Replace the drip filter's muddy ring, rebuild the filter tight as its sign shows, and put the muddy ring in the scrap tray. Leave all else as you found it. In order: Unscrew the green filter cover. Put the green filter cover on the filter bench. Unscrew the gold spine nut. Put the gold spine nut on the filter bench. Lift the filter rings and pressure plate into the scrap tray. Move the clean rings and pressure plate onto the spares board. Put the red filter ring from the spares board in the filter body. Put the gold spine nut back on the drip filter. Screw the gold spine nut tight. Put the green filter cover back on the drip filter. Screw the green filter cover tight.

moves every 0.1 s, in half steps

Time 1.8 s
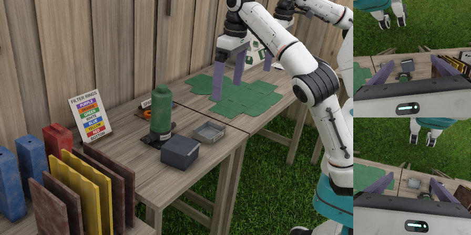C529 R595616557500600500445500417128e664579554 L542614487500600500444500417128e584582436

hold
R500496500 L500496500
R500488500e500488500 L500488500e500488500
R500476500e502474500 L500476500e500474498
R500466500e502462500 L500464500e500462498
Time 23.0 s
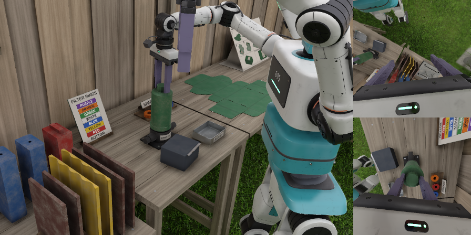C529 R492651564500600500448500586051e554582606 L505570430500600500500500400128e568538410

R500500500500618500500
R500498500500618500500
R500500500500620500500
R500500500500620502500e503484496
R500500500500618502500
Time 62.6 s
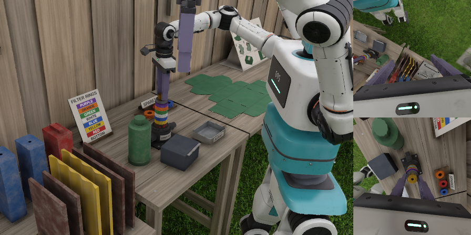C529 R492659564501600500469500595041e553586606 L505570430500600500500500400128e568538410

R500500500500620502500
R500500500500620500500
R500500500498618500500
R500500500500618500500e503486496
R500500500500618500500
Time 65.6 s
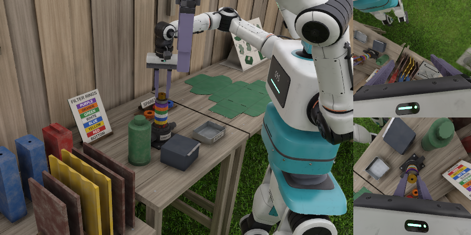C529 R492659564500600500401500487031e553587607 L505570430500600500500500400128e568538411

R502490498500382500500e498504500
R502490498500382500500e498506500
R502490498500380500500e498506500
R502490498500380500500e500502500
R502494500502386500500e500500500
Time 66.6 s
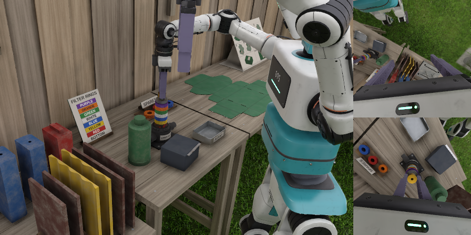C529 R492658564500600500511500401031e553590607 L505570430500600500500500400128e568538410

hold
R500484500500502500500
R502466500500504500500
R505448507500508500500
R509444519500514500500
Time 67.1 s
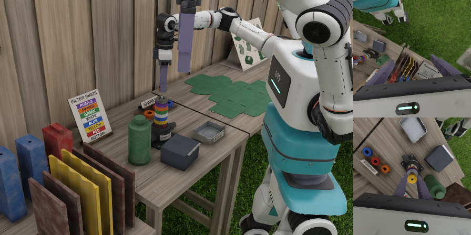C529 R492651564500600500508500400031e553588607 L505570430500600500500500400128e568538410

R524466548500520500500
R538496574500524500500
R546512591500526500500
R547518597500528500500e570518546
R550526596500530498500
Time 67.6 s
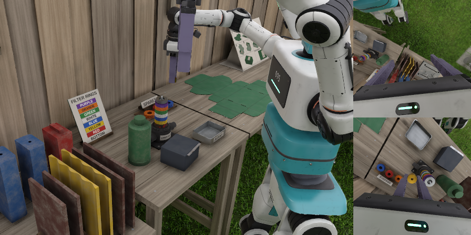C529 R503650587500600500483500402031e568590618 L505570430500600500500500400128e568538411

R548536591500532498500
R541558582500536498500
R533578567500536500500
R522594543502534500500
R511602524502534500500
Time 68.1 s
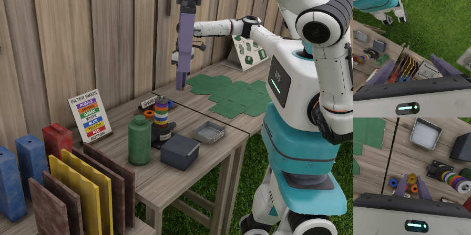C529 R512670604501600500452501412031e583599625 L505570430500600500500500400128e568538411

R505608509500532500500
R501610504500530502500
R500612500500528502500e483514494
R500608500500528500500e475512493
R498590498500524500500e475512493
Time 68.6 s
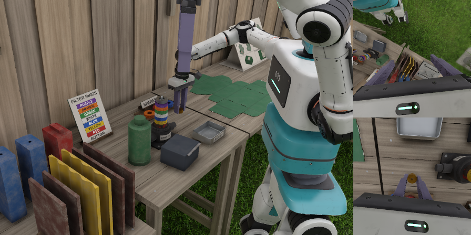C529 R513700605501600500430501429031e580604624 L505570430500600500500500400128e568538410

R498572498500518502500e481512493
R500548500500510502500
R500530500
R500514500
hold
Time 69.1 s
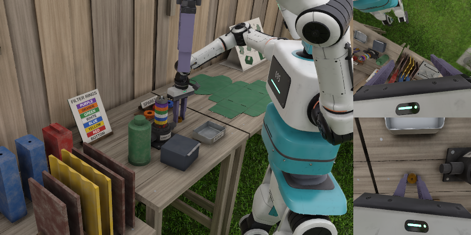C529 R512709605500600500425500434031e576606623 L505570430500600500500500400128e568538411

hold
R500502500500500500519
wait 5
R500500500
hold
hold
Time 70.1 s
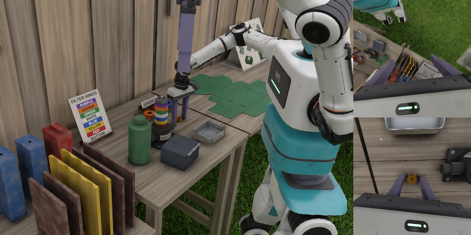C529 R512709605500600500425500434050e576606623 L505570430500600500500500400128e568538411

hold
R500484500500498500519
R500462500500496500500
R500432500500492500500
R500408500500488500500
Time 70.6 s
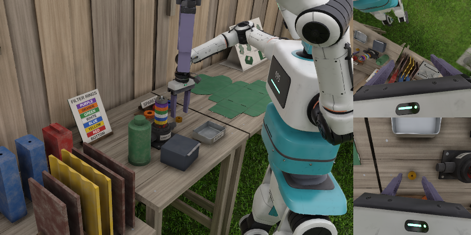C529 R512699605500600500428500430069e579604624 L505570430500600500500500400128e568538411

R500396500500486500500
R500392500500486498500
R500392500500488498500
R497392495500488500500
R492394485500486500500e489474494
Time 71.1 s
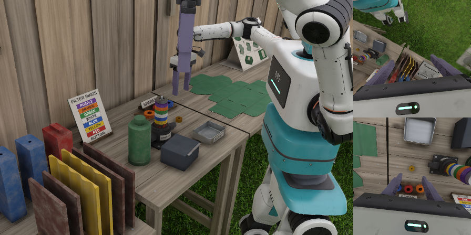C529 R512669604499600500438500422069e584600626 L505570430500600500500500400128e568538411

R486400470500484498500
R475414448500482498500
R465430431500482498500
R457448417500484500500
R454464409500486500500
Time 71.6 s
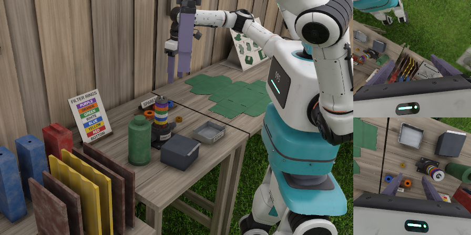C529 R503649587500600500451500413069e572592620 L505570430500600500500500400128e568538411

R452476405500488500500
R452484407500488500500e428470450
R457502415498488500500
R465526431498490500500
R479556459
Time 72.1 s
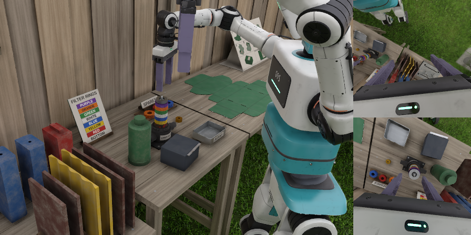C529 R492650565501600500460501408069e554586608 L505570430500600500500500400128e568538410

R490578483500498502500
R497588495
R500590500
R500590502e496528501
R500588502
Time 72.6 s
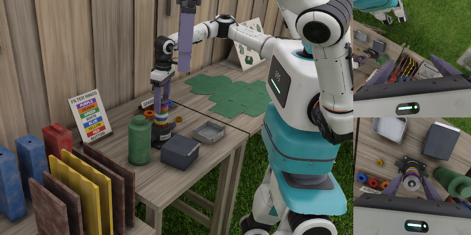C529 R492672564501600500460501408069e552595607 L505570430500600500500500400128e568538410

R500580500
R500572500
R500552500
R500530500500502500500
R500514500500504500500
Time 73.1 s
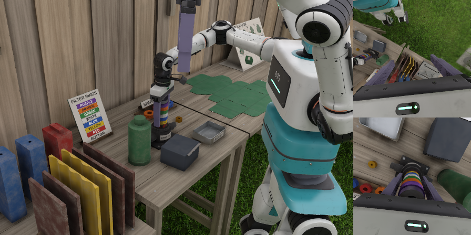C529 R492689564501600500459501409069e550601606 L505570430500600500500500400128e568538410

R500506500500502502460
R500502500500498502460
R500500500500496500460
R500500500500498500460
R500500500500500500490
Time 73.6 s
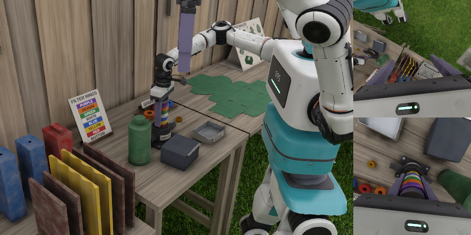C529 R492689564500600500460500408052e550601606 L505570430500600500500500400128e568538410

R500500500500500500490
R500500500500500500490
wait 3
R500484500
R500466500
R498434500
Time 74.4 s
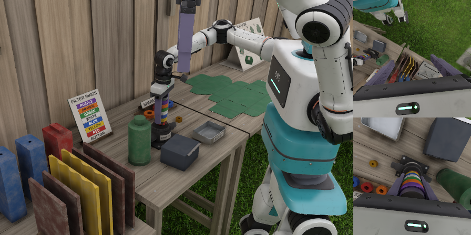C529 R492685564500600500460500408052e551600607 L505570430500600500500500400128e568538410

R500410500
R500396500e508456501
R500394500e505454497
R502394500e505462497
R508398501e508466499
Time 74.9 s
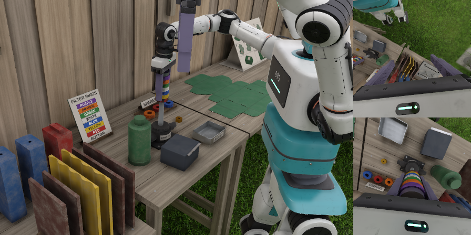C529 R492657564500600500460500408052e553590608 L505570430500600500500500400128e568538411

R526416503e519472509
R549438509500502498500e534478521
R577472514500504498500
R597500517500506498500
R603514518
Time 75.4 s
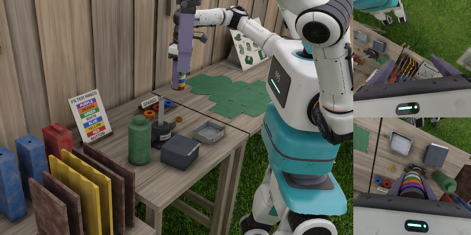C529 R510647567500600501458500409052e564587615 L505570430500600500500500400128e568538411

R603516518498504498500
R603520516498506498500
R601526516500506498500
R595540517500506498500
R585556514500506498500
